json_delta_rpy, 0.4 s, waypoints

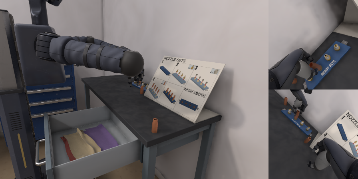R 515 -153 892, 0 0 -100, 100 10 0, 21, tips 15 22 124, 15 72 126, 7 43 73, -10 40 66, -21 39 60. L 697 58 862, 0 -1 -100, -96 30 0, 8, tips 16 -30 124, 15 -62 125, 7 -45 63, -10 -43 56, -22 -42 51. Base. Camera 4 -938 1147, 52 80 -30, 84 -54 3

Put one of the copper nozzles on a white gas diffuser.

{"right": {"position": {"x": 0.2, "y": 0.0, "z": -0.1}, "thumb": {"thumb_x": 0.1, "thumb_y": 0.0, "thumb_z": 0.0}, "index": {"index_x": -0.1, "index_y": -0.3, "index_z": 0.0}, "middle": {"middle_x": 0.0, "middle_y": 0.1, "middle_z": 0.2}, "ring": {"ring_x": 0.0, "ring_y": 0.1, "ring_z": -0.2}, "little": {"little_x": 0.2, "little_y": -0.1, "little_z": 0.0}}, "left": {"position": {"x": 0.2, "y": -0.3, "z": -5.3}, "grip": 0.00, "thumb": {"thumb_x": 3.0, "thumb_y": -23.0, "thumb_z": -8.0}, "index": {"index_x": 4.0, "index_y": 21.0, "index_z": -7.0}, "middle": {"middle_x": 0.0, "middle_y": 0.0, "middle_z": -0.1}, "ring": {"ring_x": -0.5, "ring_y": 0.4, "ring_z": 0.4}, "little": {"little_x": 0.4, "little_y": 0.0, "little_z": 0.0}}, "base": {"forward": 0.1, "left": 0.0, "turn_left": 0.0}}
